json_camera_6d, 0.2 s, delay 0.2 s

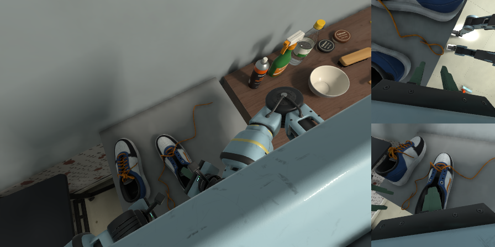R -1 166 611, -52 -7 85, 50 -83 23, 0. L -100 315 624, 21 26 94, 58 74 -34, 40. Base. Camera 744, -11 -33 -94
{"right": {"position": [-0.001, 0.166, 0.611], "rotation": [-0.695, -0.549, -0.464, 0.502, -0.833, 0.235], "gripper": 0.000}, "left": {"position": [-0.100, 0.315, 0.624], "rotation": [0.786, -0.618, 0.000, 0.582, 0.740, -0.337], "gripper": 0.040}, "base": [0.000, 0.000, 0.000]}

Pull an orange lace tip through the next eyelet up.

{"right": {"position": [-0.001, 0.166, 0.612], "rotation": [-0.695, -0.550, -0.464, 0.502, -0.833, 0.235], "gripper": 0.000}, "left": {"position": [-0.095, 0.316, 0.624], "rotation": [0.566, -0.822, 0.064, 0.800, 0.530, -0.281], "gripper": 0.040}, "base": [0.000, 0.000, 0.000]}
